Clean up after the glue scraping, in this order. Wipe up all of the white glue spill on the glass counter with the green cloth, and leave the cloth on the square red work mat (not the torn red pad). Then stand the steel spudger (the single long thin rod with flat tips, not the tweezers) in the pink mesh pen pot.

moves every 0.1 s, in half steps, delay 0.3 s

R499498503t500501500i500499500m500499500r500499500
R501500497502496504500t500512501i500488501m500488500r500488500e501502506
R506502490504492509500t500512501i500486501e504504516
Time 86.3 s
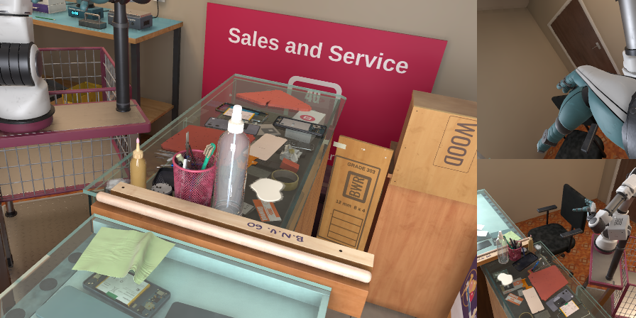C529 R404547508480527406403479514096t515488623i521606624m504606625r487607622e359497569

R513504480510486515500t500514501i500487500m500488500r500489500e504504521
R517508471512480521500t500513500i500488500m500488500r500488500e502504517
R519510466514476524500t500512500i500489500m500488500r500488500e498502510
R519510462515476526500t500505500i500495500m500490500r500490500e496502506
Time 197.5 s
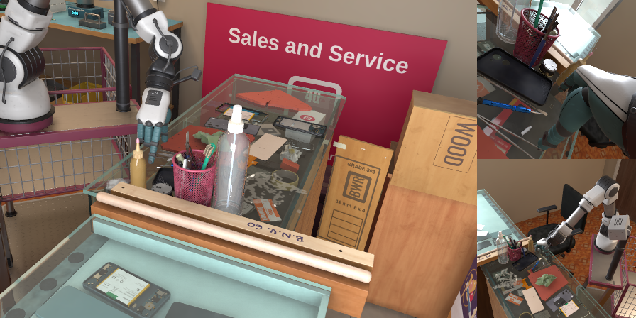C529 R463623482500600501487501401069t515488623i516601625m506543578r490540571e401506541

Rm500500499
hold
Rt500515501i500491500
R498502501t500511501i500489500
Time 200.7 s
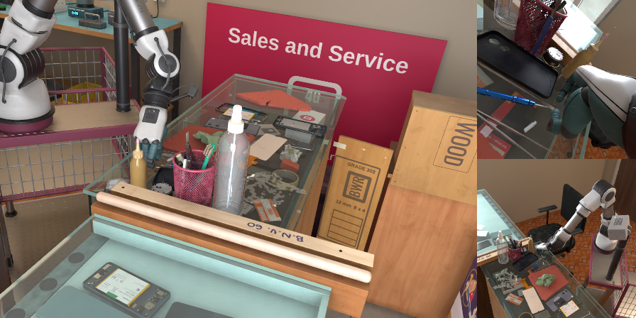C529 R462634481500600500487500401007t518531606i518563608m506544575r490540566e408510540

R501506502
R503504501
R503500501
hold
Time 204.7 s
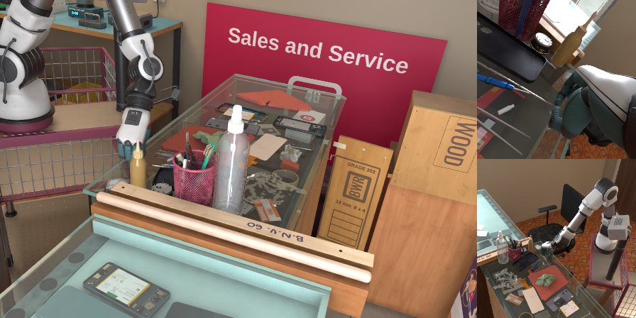C529 R451637482500600500487500401003t518533606i519557607m506544565r490542558e405508542

hold
Rm500500502r500500502
Rm500500501
hold
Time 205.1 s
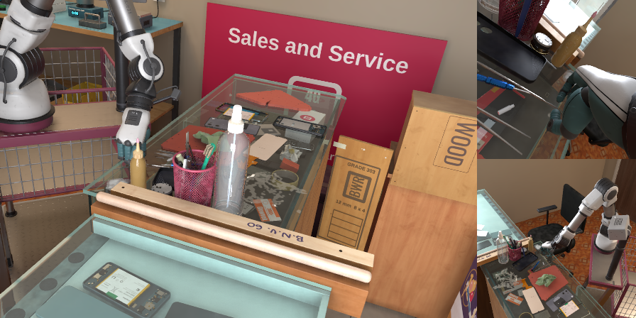C529 R451637482500600500487500401007t518531607i518563608m507543573r490540565e405508542

R504496500
R512494501
R518494500
R519496502
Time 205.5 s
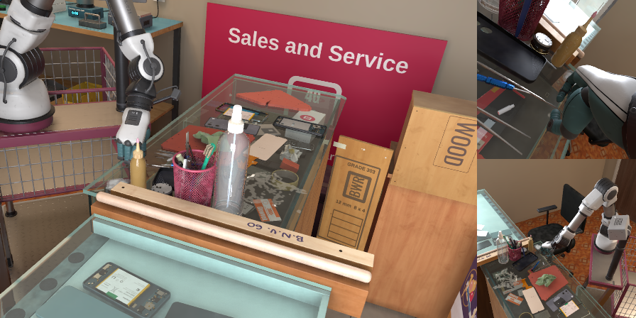C529 R452637482500600500487500401007t518531607i518563608m507543574r490540566e405508542

R517498503
R517498503
R514500502
R508502503
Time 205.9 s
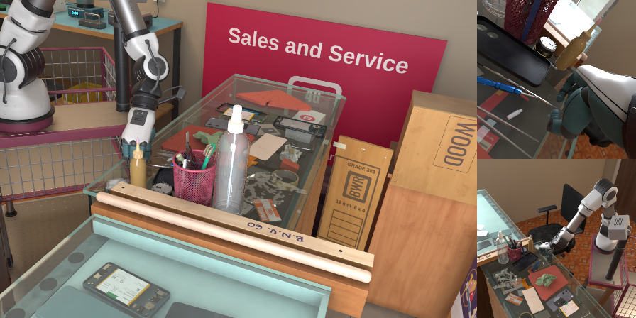C529 R455636482500600500487500401007t518531607i518563608m507543574r490540566e406509541

hold
R501498502
hold
hold
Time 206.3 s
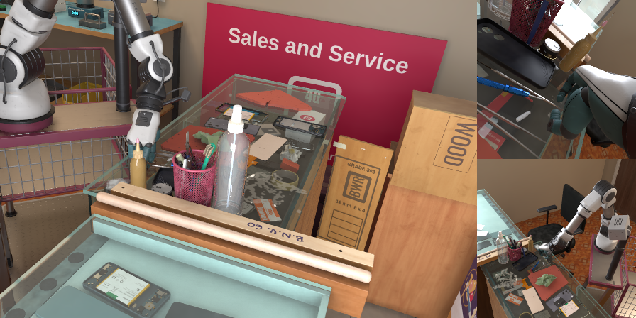C529 R457637482500600500487500401007t518531607i518563608m507543574r490540566e408510541

Rt500505500i500495500
hold
Ri501495500
Ri501495500
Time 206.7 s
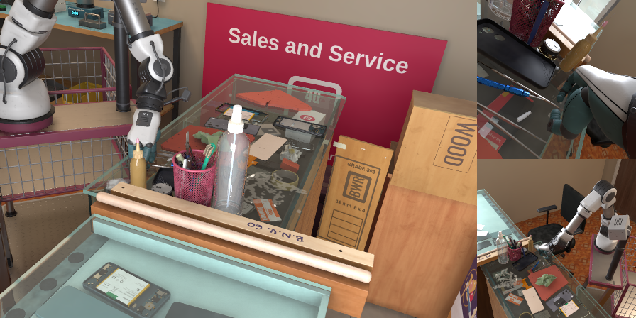C529 R458637482500600500487500401006t518532607i518562608m507543574r490540566e408510541

Rt500501500i501495500
Rt500501500i500495500
Rt500502500i500496500
Rt500503500
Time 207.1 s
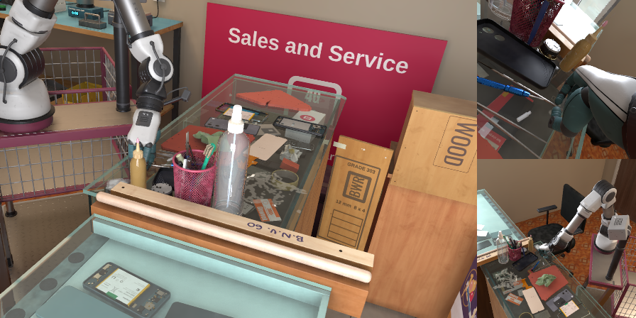C529 R458637482500600500487500401000t518536607i519555608m507543574r490540566e408510541

Rt500504500
Rt500501499i500498499
Rt500503497i501496497m500500497r500500497
hold
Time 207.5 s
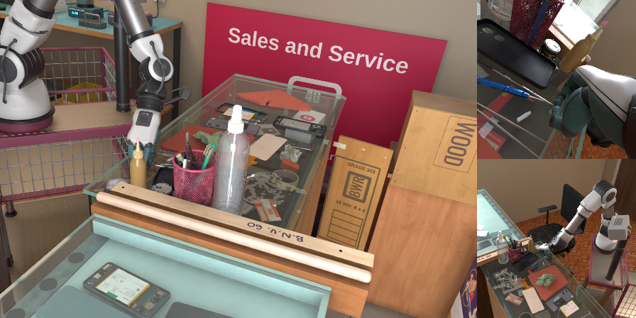C529 R458637482500600500487500401000t518538607i519552608m507543574r490540566e408510541

Rt500504498i501495497m500500497r500500497
Ri501495498m500500497r500500497
R499492503m500500497
R499484503m500500497r500500497
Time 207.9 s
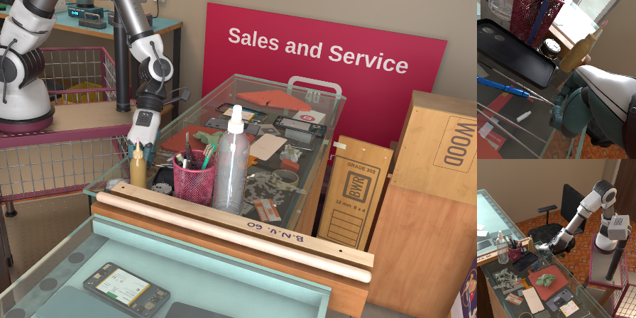C529 R458637482500600500487500401000t518538606i519552608m507543571r490541563e408510541

R498478501
R498478501m500500497r500501498
R500478500
R500476500
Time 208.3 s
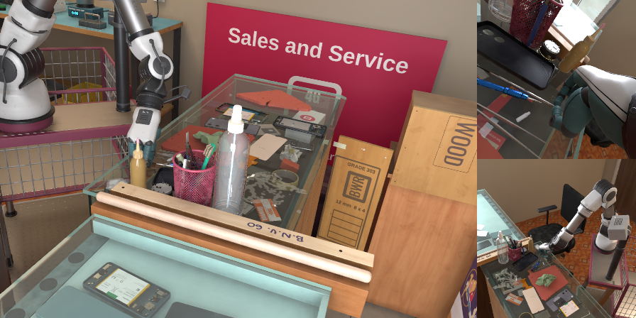C529 R457635483500600500487500401000t517538606i520552608m507543567r490541560e406509541

R498468501t501504498m500501499r500501499
R499458503
R499452503
R499454503
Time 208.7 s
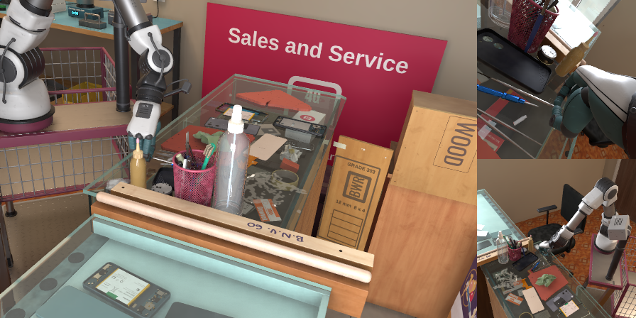C529 R457630482500600500487500401000t517538606i520551608m507543565r490542558e402507541

R499468503
hold
hold
hold
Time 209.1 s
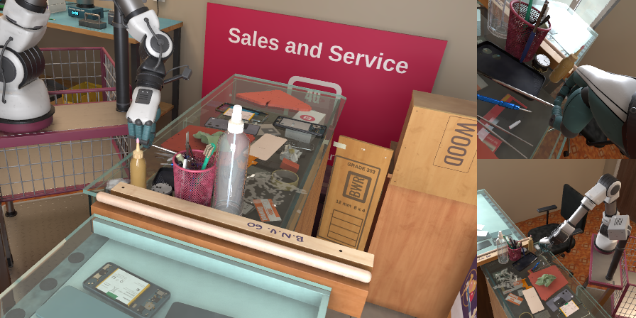C529 R457622482500600500487500401000t518538606i520551608m507544564r490542558e396504542

R505482502498494505500
R512466501494490514500
R515450499491486522500
R519442497489484528500
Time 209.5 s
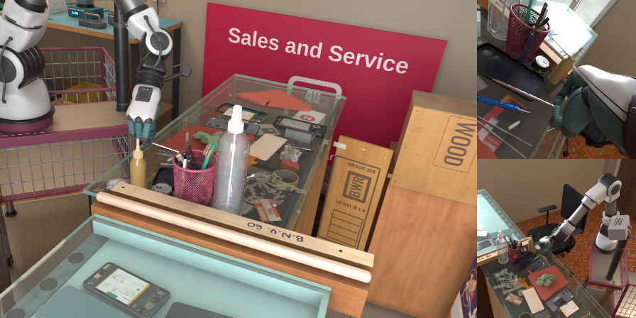C529 R458621482499600499489499401000t518538606i520551608m507544564r490542558e396504542

R519438497488482530500
R519436497486482531500
R519436497488482530500
R521436496488482530500
